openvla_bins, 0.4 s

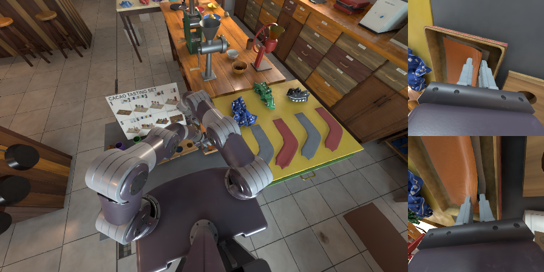R -30 -100 977, 41 33 85, -87 44 24, 19. L 25 52 892, 42 33 85, -86 43 26, 19. Base. Camera 845, 0 -49 -87

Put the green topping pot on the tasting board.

117 125 115 128 126 129 65 118 125 116 128 127 129 66 128 128 128
